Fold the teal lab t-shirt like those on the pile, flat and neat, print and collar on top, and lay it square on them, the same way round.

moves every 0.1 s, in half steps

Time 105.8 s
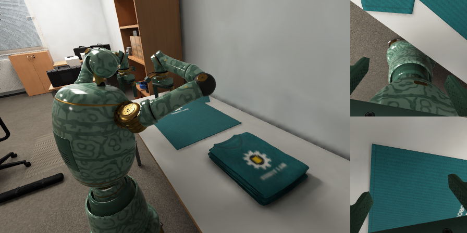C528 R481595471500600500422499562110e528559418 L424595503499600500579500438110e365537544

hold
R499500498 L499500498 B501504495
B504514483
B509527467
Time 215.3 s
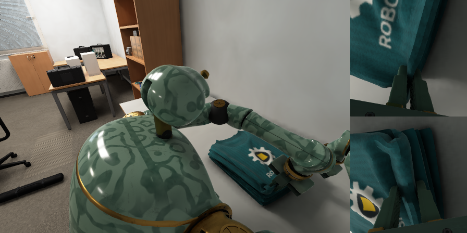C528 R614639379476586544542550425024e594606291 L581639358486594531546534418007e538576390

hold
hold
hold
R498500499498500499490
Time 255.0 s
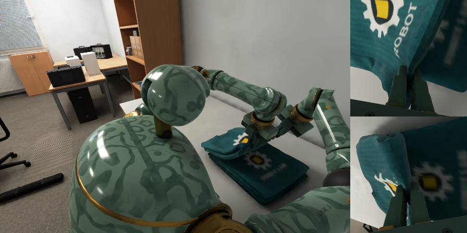C528 R601614402477587543542549424007e591588313 L570615387497596527547525415007e522553424

R512522479 L512520479505500503500
R512520479 L512520479505500503500
R509520480 L512520479505500503500
R511520481 L512520479505500503500
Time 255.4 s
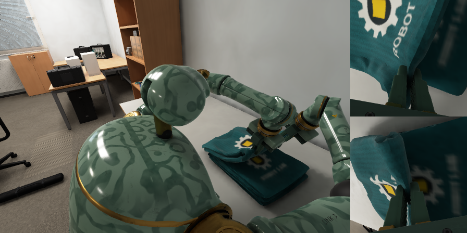C528 R603619398476587543542550424007e592592308 L573620383494595531546530417007e527555418

R512520479 L512520479506500501500e520522472
R512520479 L512520479506500501500e517520473
R512520479 L512520479
R512520479 L512520479503500502500
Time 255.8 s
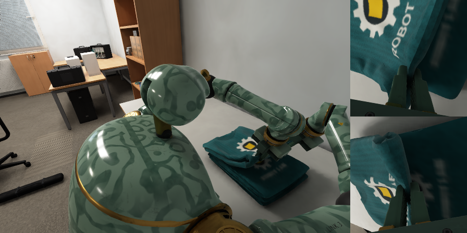C528 R606623394476587544542550424007e593594304 L575624379493594534546533418007e531559412

R512520479 L512518479503500502500
R510520478 L510518478505502503500
R510518478 L510518478
R512520479 L512520479504500500500
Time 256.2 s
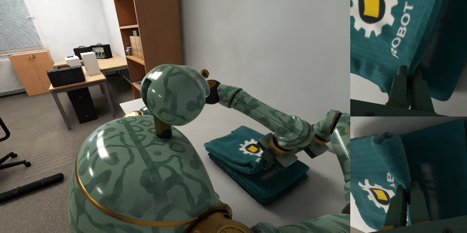C528 R609628390476587544542550424007e594597300 L578628374491593537545537418007e534563405

R511520481 L512520479504500500500
R512518479 L510518478503500502500
R509516480 L509516480503500502500
R507514483 L507514483
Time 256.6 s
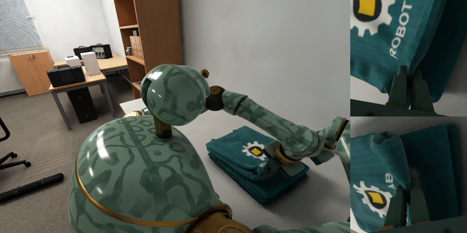C528 R611632386476587544542550424007e594599296 L580632370490591539545539420007e536566398

R505510487 L507510488
R503506490 L505506491
hold
L499500497
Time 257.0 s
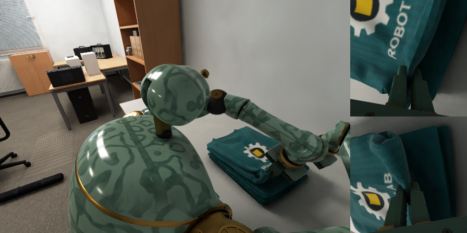C528 R612634384476587544542550424007e594600295 L582634368490591540544540420007e537568395

L498500499502500501500
hold
hold
R502502497502500501500 L499500497
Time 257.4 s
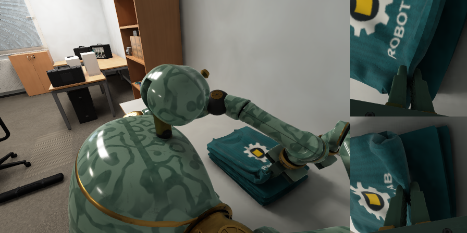C528 R612634384476587544542550424007e594600295 L582634368489591540544541420007e537568395

R503504495 L501502494
R505506491502498501500 L503504490
R504506489502498501500 L504506489e504518493
R504506489502500501500 L504506489e503520495
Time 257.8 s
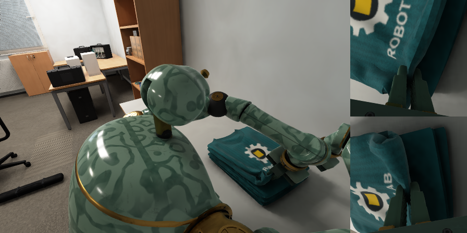C528 R613635382475586544542551425007e594601293 L582635367489591540544541420007e537570393

R503506490 L504508489e504522493
R503506490502500501500 L503506490
R503508490502500501500 L501508489
R504508489502500501500 L503506490
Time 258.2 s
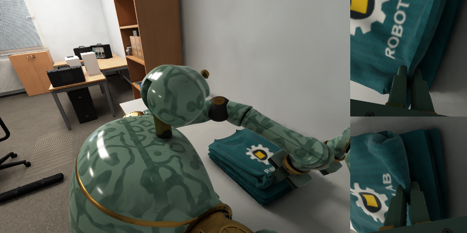C528 R614637380474585546542552426007e594603291 L583637364489591540544541420007e538574391

R504508489 L503506490
R501506489 L503506490499500502500
R501506494502500501500 L502506492e502518492
R500502496
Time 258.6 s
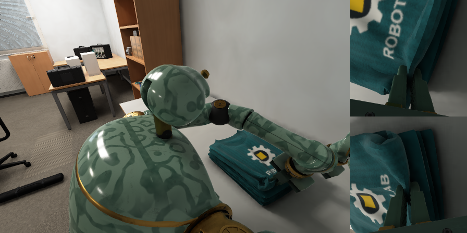C528 R615639378474585546541553426008e594604289 L584639363488591540544541420007e538576389

hold
hold
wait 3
L501500498
hold
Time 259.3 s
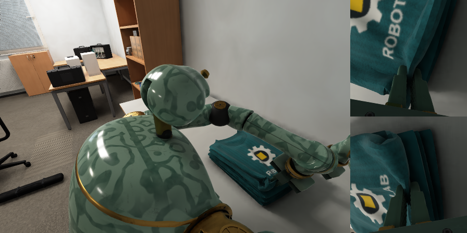C528 R615639378474584547541554426008e594604289 L584639362489591540544541420007e538577389

L499500497
hold
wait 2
R500500500500500500510 L498498499500498500510
hold
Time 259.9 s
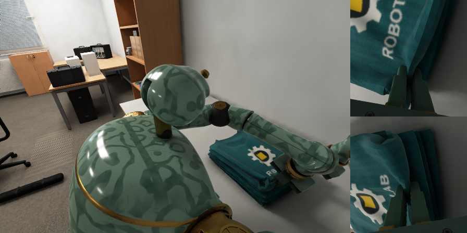C528 R615639378474584547541554426008e594604289 L584639362488591540544541420007e538577388

L500498500500500500500
hold
R500496496497500498510 L502498497498500499510
R504494489493500496500 L504496489495500497500
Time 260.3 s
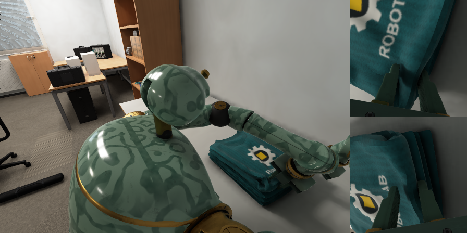C528 R615639378474585546541553426028e594604289 L585639362488591540544540420027e538577388

R506492485490502494504 L506494485491498495504
R507494483488502493500 L507494483488498493500
R507494483488500493500 L509494484488500493500
R508494482488500493500 L509494484488502493500
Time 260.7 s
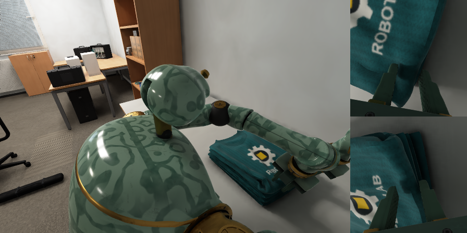C528 R617638375478589539543545422032e595600289 L587638359492594532547532418031e538577389

R508490482488500493504 L507490483488500493504
R506486485488500493500 L507486483486500492500
R507480488488500493506 L505480487486500492506
R505472491488500493500 L502472488488500493500
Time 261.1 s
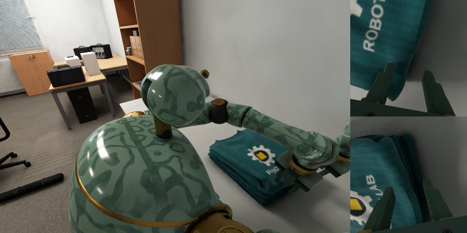C528 R619635371483593531545536418042e596596289 L588635355497597523548522415041e538576393

R502462492486500492513 L499462493488500493513
R499454497486500492500 L495454493488500493500
R497448501488498493515 L492448498488500493515
R495444504489498496500e497460526 L489444499489500496500
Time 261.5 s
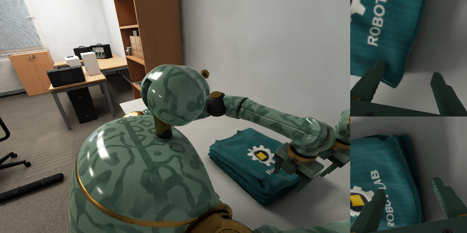C528 R619626371488597523547526415070e596587293 L588626354502599515549512413069e537570398

R496440507492500498515 L487440502492500498515
R495440509495500497500 L486440504495500497500
R495452504 L489452503497500498500
R496476503498500499500
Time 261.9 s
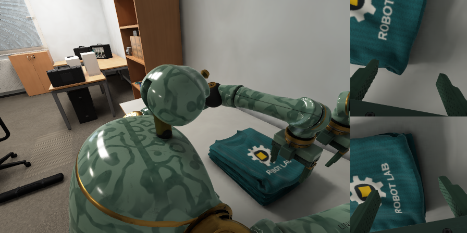C528 R618615372490598518548521415085e595579297 L585614355504599510549507413084e534563402

L498494499
R500500500
hold
R499498502501500498472 L497500501500500500472
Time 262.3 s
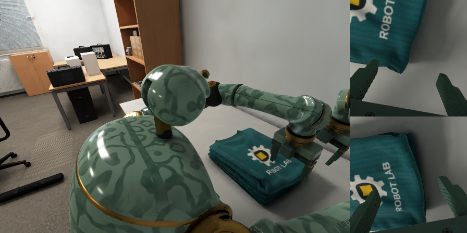C528 R618614372490598518547521414085e595579297 L585614355504599510549507413084e534563402

R503504504 L496504503
R506510510500500500460 L494512506499500502460
R509516517501500498472 L492516509499500502472
R511522522501500498460 L489522512499500502464
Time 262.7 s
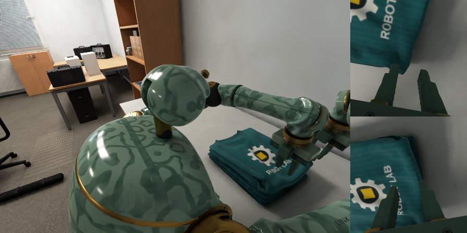C528 R620616374491598518548521415029e595579300 L584616356503599510549507413028e534564404

R513526526501500498471 L485526515498500503500
R517528528502502497500 L484530516497500505500
R517530530 L484530516
R516530532502500497500 L484530516498500503500
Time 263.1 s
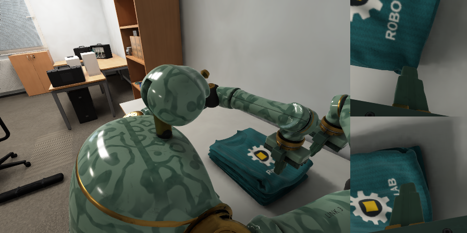C528 R623622380492598519547521414000e593582306 L581622359501600508548507413000e534567409

R516530529502500497500 L484530516497500505500
R515528527 L484528516
R514524524502502497500 L486524513498500503500e498522520
R510518519 L490518510e499520513
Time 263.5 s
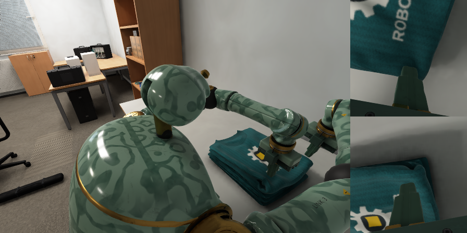C528 R626628386494598520547521414000e590584314 L578628362498600506548507413000e533572414

R507512513 L493512508499500502500
R505504507 L496506503
R501502503 L497502501
hold
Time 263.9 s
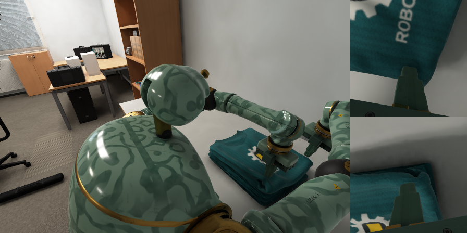C528 R628630388494598520547521414000e588584318 L578630363497600506548507413000e533573415

R498498499
L498498499
hold
hold
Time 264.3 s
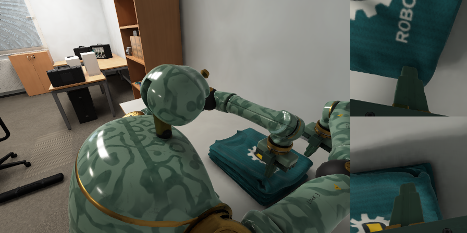C528 R627630388495598520547521414000e588585317 L577630363497600506548507413000e533573415

R500502500 L497502498
R500506500 L493506496
R500510500 L493510496
R501508498 L493510496
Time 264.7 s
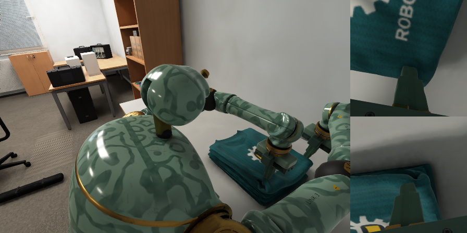C528 R628632388495598520547521414000e588585318 L577632363497600506548507413000e533574416

R501508498 L492508498
R501508498 L494508499
R500510500 L495510497
R500510500 L495510497
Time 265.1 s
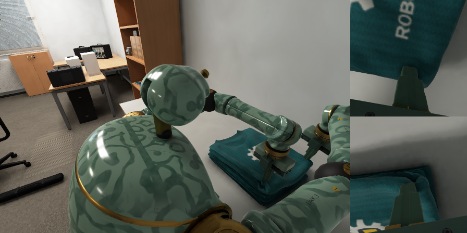C528 R628634388495598520547521414000e588586318 L575634362497600506548507413000e533575416

R498510499 L497510498
R498510499 L497510498
R501510498 L497510498
R501508498 L495510497
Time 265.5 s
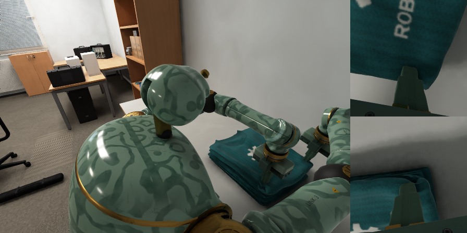C528 R628636387495598520547521414000e588588318 L575636362497600506548507413000e533577416

R500508500 L495510497
R500510500 L497510498
R501510498 L498510499
R501510498 L497510498
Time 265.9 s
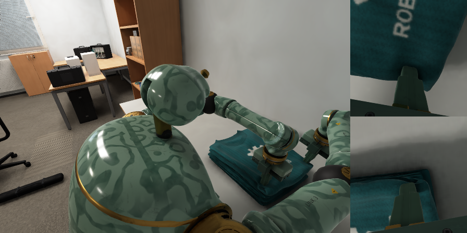C528 R629639387495598520547521414000e588589318 L574639362497600506548507413000e533578416

L497506498
R498498499 L498498499
R500490500 L498490499
R500488500 L498486499
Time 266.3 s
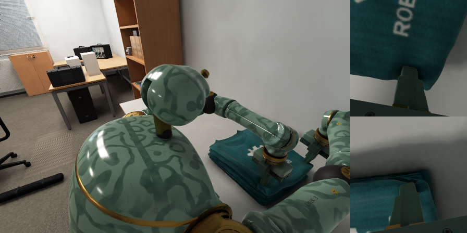C528 R629638387495598521547521414000e588589318 L574638361497600506548507413000e533578416

R498486499 L498486499
R498486499 L500486500
R500486500 L500488500
R500486500 L498488499
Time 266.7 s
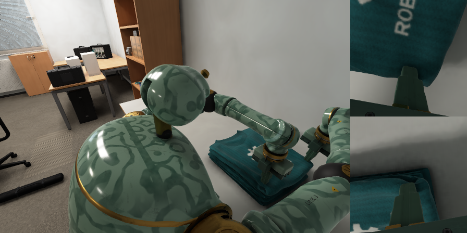C528 R629636387495598520547521414000e588587318 L574636362497600506548507413000e533576416

R498486499 L498486499
R498488499 L500486500
R498488499 L500486500
R498488499 L498488499
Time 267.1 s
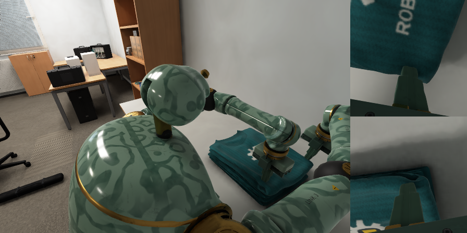C528 R629633387495598520547521414000e588586318 L574633362497600506548507413000e533574416

R500486500 L498488499
R500486500 L498488499
R498486499 L500486500
R498486499 L500486500
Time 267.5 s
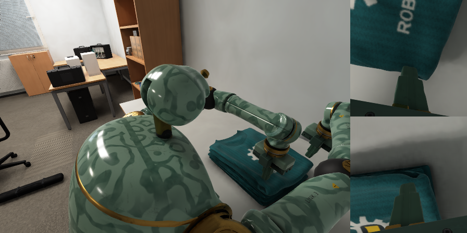C528 R629631387495598520547521414000e588584318 L574631362497600506548507413000e533573416

R498486499 L498486499
R497488501 L498488499
R500488500 L497488501
R500486500 L498488499
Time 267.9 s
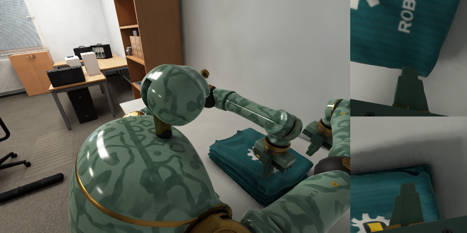C528 R629628387495598520547521414000e588583319 L574628362497600506548507413000e532571416

R498486499 L498486499
R498486499 L498486499
R500486500 L500486500
R498488499 L500488500
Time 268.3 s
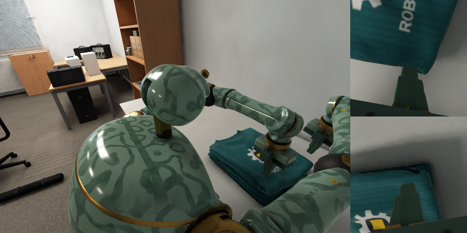C528 R629625387495598520547521414000e588581319 L574626362497600506548507413000e532569416

R498488499 L498488499
R498490499 L498490499
hold
hold
R500498500
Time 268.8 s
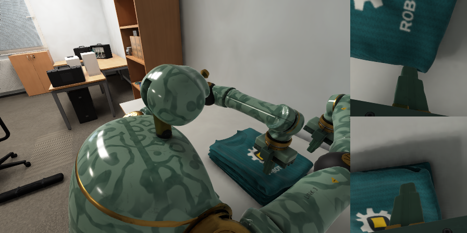C528 R629624387495598520547520414000e587580319 L574624362497600506548507413000e532568415

hold
R498498499500500500528 L498498499500500500528
R497488496 L497490501
R495474493501498498540 L495478502500498500540
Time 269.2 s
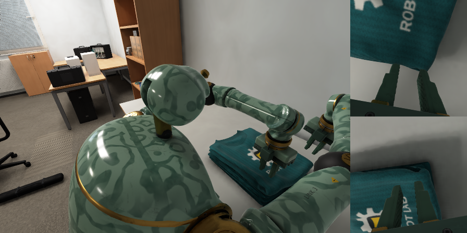C528 R629624387495598520547520414028e587580319 L574624362497600506548507413028e532567415

R490462485501498498527 L486470504501498498500e494484506
R483460477500500500540 L479468504502500497527
R479460468 L475470509503502495500
R474462460500500500528 L471470511505500496528
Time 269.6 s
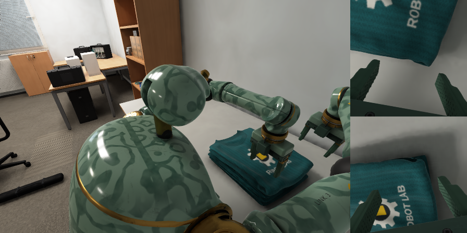C528 R626616383495598521548520414083e591577311 L571617363499600507549507413082e529563418

R469464453 L465470513506500494500
R467464449501500498500e519500430 L463472513504500493500
R466466446 L459472516505502491500
R465468444 L456474517505500491500
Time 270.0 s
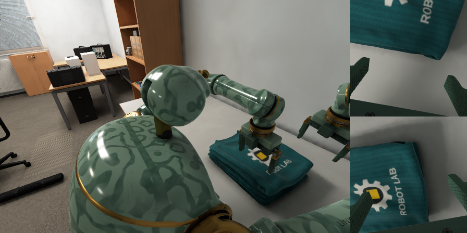C528 R620609373497598522548520415110e595576296 L563612366505599511549507413110e524556423

R462470442 L455476514505500491500
R462472442500500500500 L455478514505500491500
R463474443 L456478517507502492500
R466478446500500500500 L459480516506500494500
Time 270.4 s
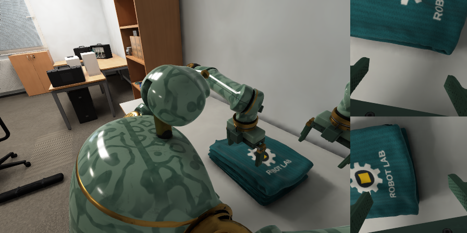C528 R612603361497598522548520415110e596575282 L554607369512598514549507413110e518550427

R467480449 L462484515504500493500
R469482453500500500500 L465486513504500493500e478484515
R472486459 L468488512503500495500e481488513
R478488465 L472490509504500497500e485490510
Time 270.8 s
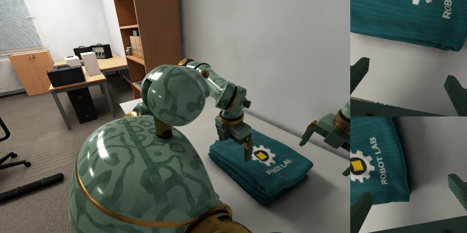C528 R606599351498597522548521415110e596575272 L547604372517597517549506413110e513546431

R484492475 L480494507504500497500e489490503
R488494484 L486496504
R494496490500500500500 L492496502501500498500
R496498495
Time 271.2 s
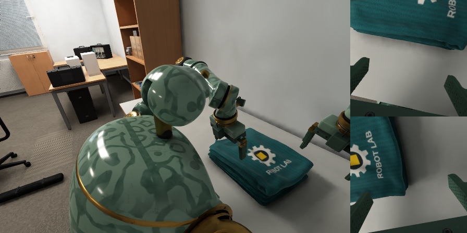C528 R604598347498597523548521415110e595575269 L544603373519596519549507413110e511544432

hold
hold
hold
hold
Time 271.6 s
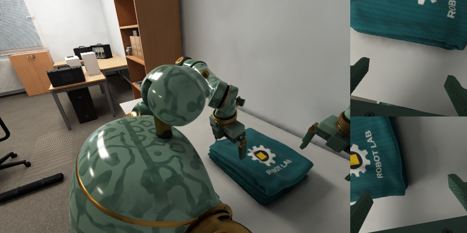C528 R604598347498597522548521415110e595575268 L543603373519596519549507413110e511544432

hold
hold
hold
hold
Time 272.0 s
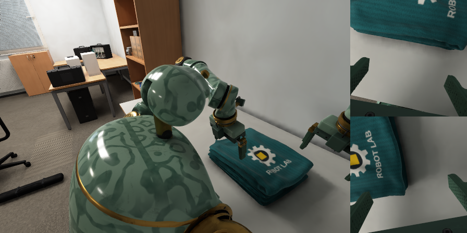C528 R604598347498597522548521415110e595575268 L543603373519596519549507413110e511544432

hold
hold
hold
hold
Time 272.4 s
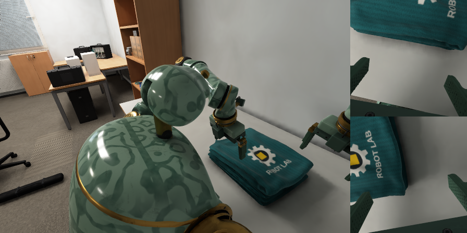C528 R604598347498597522548521415110e595575268 L543603373519596519549507413110e511544432

done
